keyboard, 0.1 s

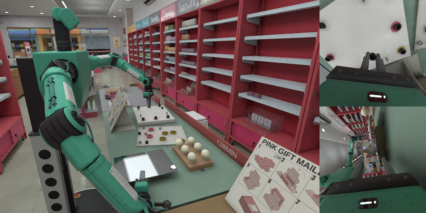R -81 549 689, -6 10 99, 4 99 -9, 55. L -102 493 1590, 1 100 -1, -37 0 -93, 19. Base. Camera 618, -1 30 95, 100 2 0

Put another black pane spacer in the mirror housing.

L> a16 w17 x6
